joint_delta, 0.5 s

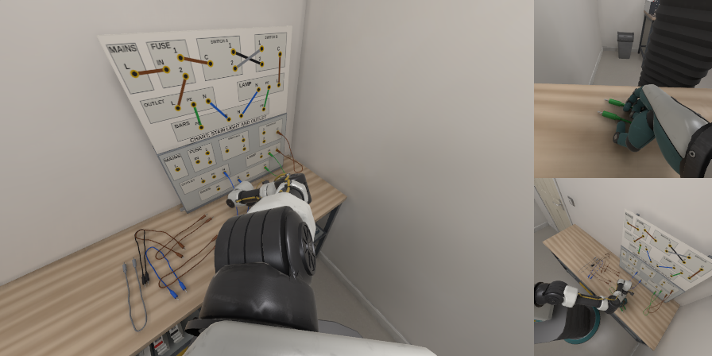R joints -25 56 72 74 -103 -123, 6 -572 8, -49 -22 -84, -41 91 0, 12, tips 17 28 106, 17 66 108, 7 44 74, -10 40 66, -22 39 60. Torso joints 462. Base. Head -84 43. Camera -3 -89 749, 8 -73 -68, -99 -10 0

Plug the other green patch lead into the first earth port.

R487495466490523463500t500500500i499501500m500499500r500500500l500500499 B500500500 E501500
